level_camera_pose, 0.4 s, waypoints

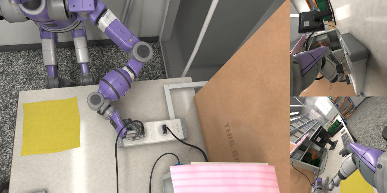R -459 687 248, 97 25 -1, -8 26 -96, 96, tips 15 -12 123, 21 106 124, 4 106 125, -13 107 122. L 50 891 242, 95 32 3, -7 12 99, 18, tips 15 -23 124, 15 -69 125, 6 -45 63, -10 -43 55. Camera 958, 7 91 41, 100 -8 0
R385672312597525499492526404096t500500500i500500500m500500500r500500500 L513723310595532503493512599018t500500500i500500500m500500500r500500500

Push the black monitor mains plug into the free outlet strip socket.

L512725310595532503493512599003t502485496i502517495
